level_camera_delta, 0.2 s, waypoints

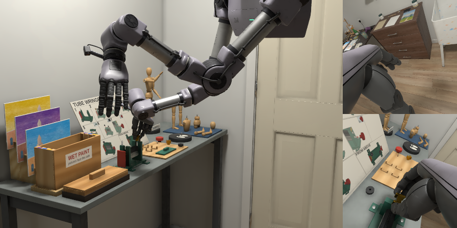R -151 479 1899, -24 96 13, 47 0 88, 16, tips 14 32 124, 22 63 125, 5 63 125, -12 43 55, -28 40 51. L -186 228 1225, -12 99 -2, -16 0 99, 96, tips 15 12 123, 26 -105 124, 5 -106 125, -16 -106 122, -40 -102 103. Base. Camera 601, 0 20 98, 100 0 0

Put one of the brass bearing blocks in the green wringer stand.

R500511499500500500486t501514496i499493498m500494497r500500500l500500500 L500500500 B500500500
